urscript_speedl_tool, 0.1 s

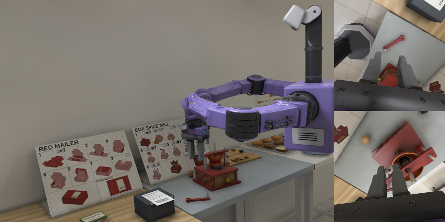R 159 371 1437, 1 100 0, 100 -1 -5, 16. L 94 365 1185, 1 100 1, -77 0 64, 34. Base. Camera 568, -1 15 99, 100 7 0

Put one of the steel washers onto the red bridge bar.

speedl(in_tool([-0.151, -0.020, 0.015, 0.00, 0.00, 0.00]), a=5) # right
rq_move(254) # right
speedl(in_tool([0.000, 0.000, 0.000, 0.00, 0.00, 0.00]), a=5) # left
rq_move(163) # left
set_base([0.000, 0.000, 0.00])
